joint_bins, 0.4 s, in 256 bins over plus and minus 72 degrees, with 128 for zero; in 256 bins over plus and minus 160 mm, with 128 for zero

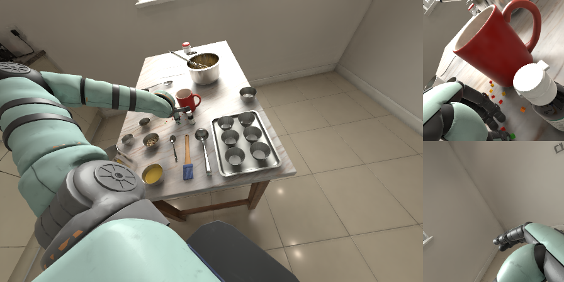R joints 143 57 -84 119 -146 80 -27, 495 54 1256, 50 83 -25, 84 -53 -8, 81, tips 13 -10 103, 18 89 104, 3 90 105. L joints 42 110 -60 121 65 -68 128, 415 519 812, 0 0 -100, -57 -82 0, 10, tips 13 -28 104, 20 -51 105, 5 -50 105. Torso joints 166. Head 38 43. Camera 174 53 1271, 40 45 -80, 60 -79 -14

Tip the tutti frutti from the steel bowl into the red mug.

128 128 128 128 128 128 128 255 128 128 128 128 128 128 128 128 128 128 127 128 127 127 128 128 33 128 128 128 128 128 128 128 128 128 128 128 128
